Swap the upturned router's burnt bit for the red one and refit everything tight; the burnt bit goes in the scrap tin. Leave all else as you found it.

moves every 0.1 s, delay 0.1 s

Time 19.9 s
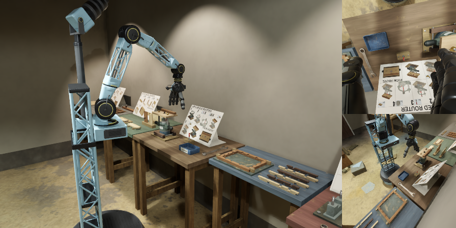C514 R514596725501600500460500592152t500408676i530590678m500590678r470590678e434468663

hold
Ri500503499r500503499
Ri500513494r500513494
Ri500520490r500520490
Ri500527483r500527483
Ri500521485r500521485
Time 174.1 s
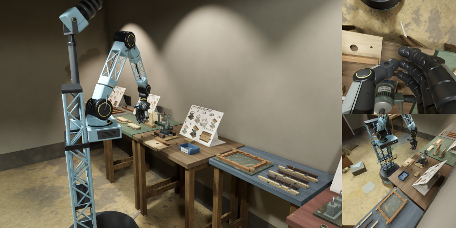C514 R439637758492600506430491571000t500489675i530506678m500509678r470505678e422475688

R486501507e489501510
R485501508e489501510
R485502508500499500500e489501510
R484502508e488501510
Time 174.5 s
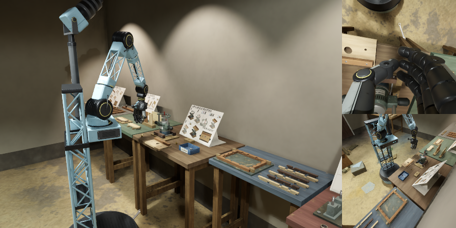C514 R433637761491600504430491570000t500489675i530506678m500509678r470505678e417475692

R483501508499499500500e486501510
R482501509499499500500e486501510
R482501509e485501510
R482501508500499500500e485501510
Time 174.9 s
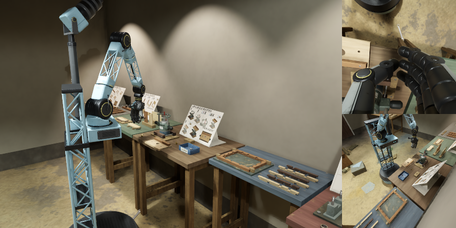C514 R426638764491600503428492569000t500489675i530506678m500509678r470505678e412476696

R481500508500498500500e484501509
R481500508e484501509
R480500508e483501508
R481500508500499500500e482501508
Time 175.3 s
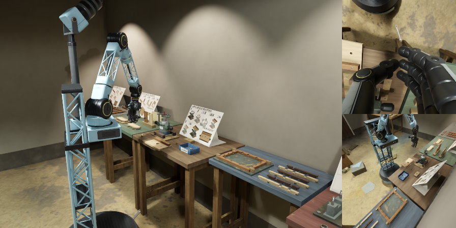C514 R418638768491600503427492568000t500489675i530506678m500509678r470505678e406476700

R480500508500498500500e482502508
R480500508e482502507
R480500507500499500500e482501506
R480500507500499500500e482501506
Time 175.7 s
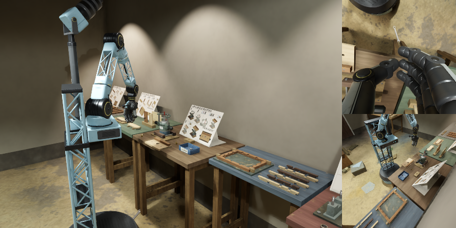C514 R410638771491600502426492567000t500489675i530506678m500509678r470505678e399476703

R479499507e482501505
R479499507500499500500e481501504
R480498507500498500500e481501503
R480498506501498500500e482500503
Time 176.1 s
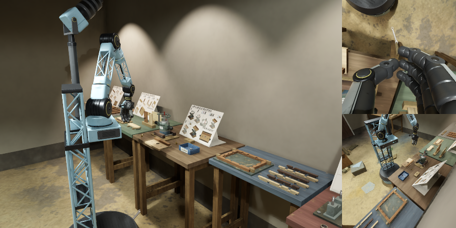C514 R402638774491600502425492566000t500489675i530506678m500509678r470505678e391477705

R481499506e482500502
R480499505501499500500e482500502
R480499506e483501501
R481498505501499500500e484500500
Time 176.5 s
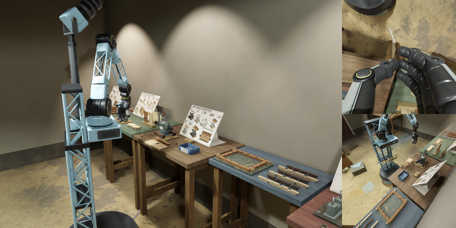C514 R395638776491600503424491564000t500489675i530506678m500509678r470505678e384477706

R482498504501498499500e484501500
R483498504e484500500
R483498504e485501500
R484498504500499500500e486501499
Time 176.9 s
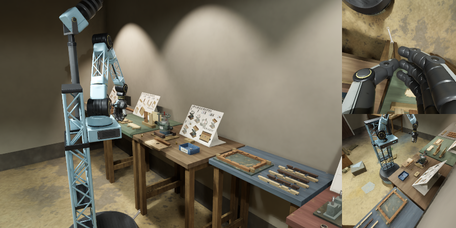C514 R386637778492600504422491562000t500489675i530506678m500509678r470505678e377477706

R485498503501499500500e487500499
R486498503501499500500e487500499
R486498503501499500500e488500499
R487498503e489501498
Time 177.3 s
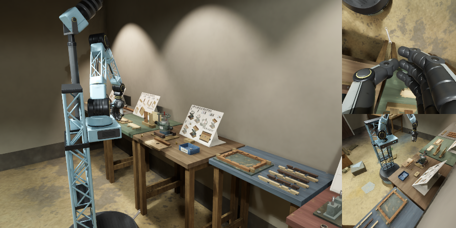C514 R380636780492600505422491561000t500489675i530506678m500509678r470505678e372477705

R488498502501499500500e490500498
R489498502e491500498
R491498502e492500498
R492498502e493500498
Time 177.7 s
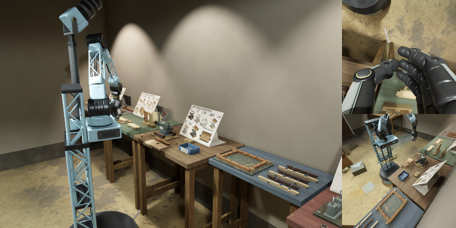C514 R375635781492600505421490560000t500489675i530506678m500509678r470505678e368477705

R493498501501499500500e494500499
R494499501e495500499
R495499500e496500499
R496499500e497501499
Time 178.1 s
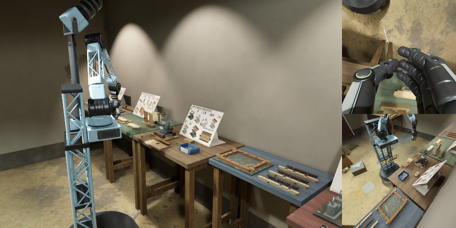C514 R372635781492599506420490560000t500489675i530506678m500509678r470505678e365477704

R497499500e498500499
Re499500500
hold
hold
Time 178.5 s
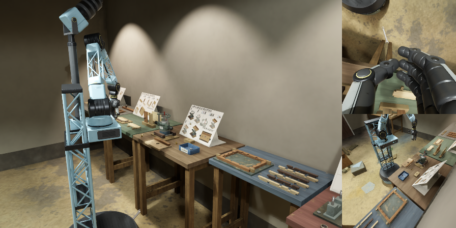C514 R371635781492599506420490560000t500489675i530506678m500509678r470505678e364477704

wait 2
R500503500
R500506500e500506500
R500510500e500511499
R500513500e500515498
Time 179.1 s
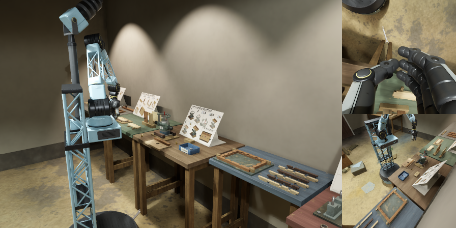C514 R371637782492599506420490560000t500489675i530506678m500509678r470505678e364478704

R500515500e500517499
R500519500e500520500
R500523499e500522501
R500526499e500524503
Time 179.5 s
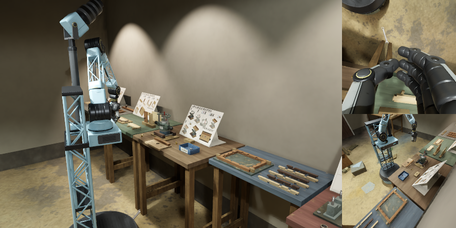C514 R371643782492599506420490560000t500489675i530506678m500509678r470505678e364485704

R501527500e500524504
R500524500e501523502
R500522500e501522500
R500521499e500522499
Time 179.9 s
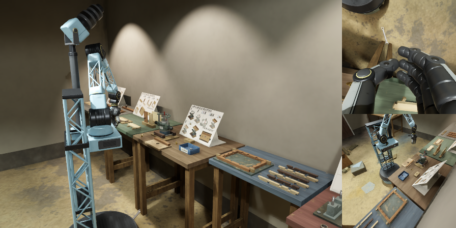C514 R371654782492599506420490559000t500489675i530506678m500509678r470505678e364494705

R500522500e500522500
R500522500e500522500
R500522500e500522500
R500521499e500522499
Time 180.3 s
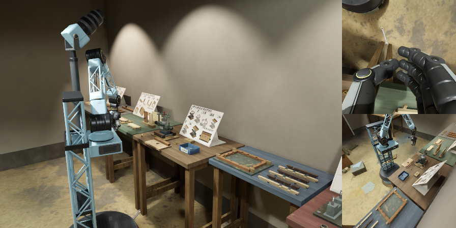C514 R371663782492599506420490560000t500489675i530506678m500509678r470505678e364503705

R500522499e500522500
R500522500e500522500
R500522500e500522500
R500521500e500522499
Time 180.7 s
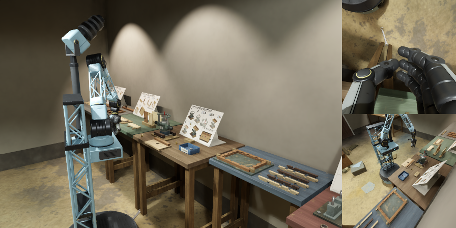C514 R371672782492599506420490559000t500489675i530506678m500509678r470505678e364512705

R500522499e500522500
R500522500e500522500
R500522500e500522500
R500521500e500522499
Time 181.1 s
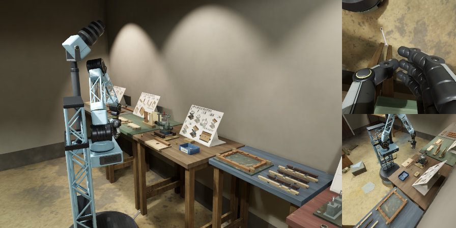C514 R371681782492599506420490559000t500489675i530506678m500509678r470505678e364521705

R500521499e500522499
R500523500e500523500
R500523500e500523500
R500524500e500523501
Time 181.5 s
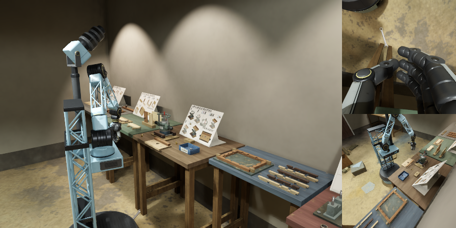C514 R371690782492599506420490559000t500489675i530506678m500509678r470505678e364530705

R500522500e500522500
R500521499e500522500
R501520500e500521499
R500520500e500521499
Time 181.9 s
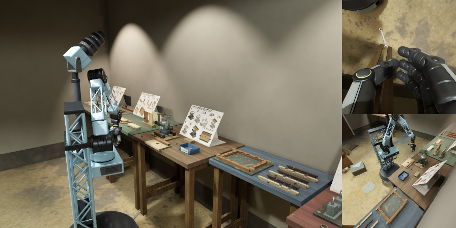C514 R371699782492599506420490560000t500489675i530506678m500509678r470505678e364539705

R500522500e500522500
R500523499e500522500
R500521499e500522499
R500522500e500523500
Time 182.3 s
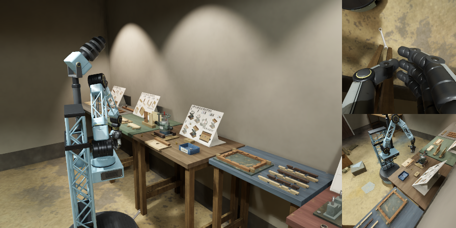C514 R371707781492599506420490559000t500489675i530506678m500509678r470505678e364548705

R500522500e500523500
R500524500e500523501
R500522500e500522500
R500522500e500522500
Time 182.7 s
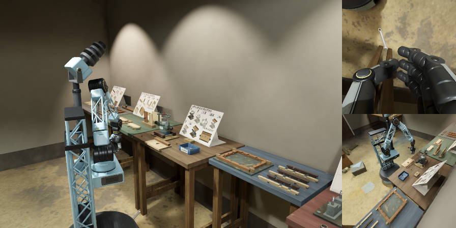C514 R371717782492599506420490559000t500489675i530506678m500509678r470505678e364557705

R500521500e500522499
R500522500e500522499
R500522500e500523500
R500522500e500522500
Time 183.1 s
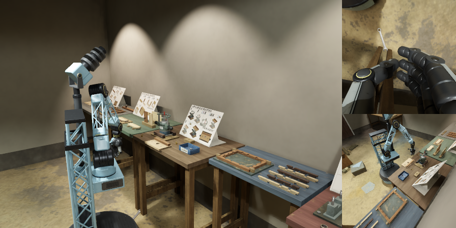C514 R371725782492599506420490560000t500489675i530506678m500509678r470505678e364566705

R500519499e500521498
R500516499e500520496
R500512500e500516496
R500509500e500511499
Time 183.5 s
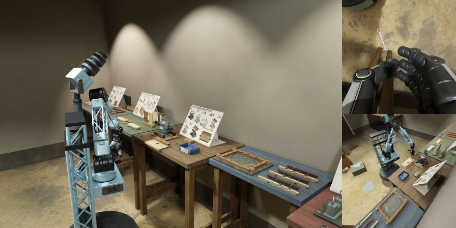C514 R371733781492599506420490560000t500489675i530506678m500509678r470505678e364574704

R501505500e500506501
R501503500e500502501
Re500501501
hold
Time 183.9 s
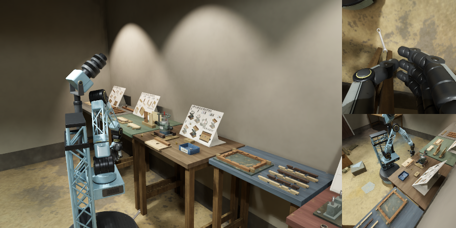C514 R371734782492599506420490560000t500489675i530506678m500509678r470505678e364577704

hold
Rt500500501i500503501m500499500r500503501
Rt500485506i500517506m500516505r500517506
Rt500456509i500562507m500539507r500563507
Rt500436504i500601487m500568502r500601488
Rt500437497i500595473m500553499r500596473
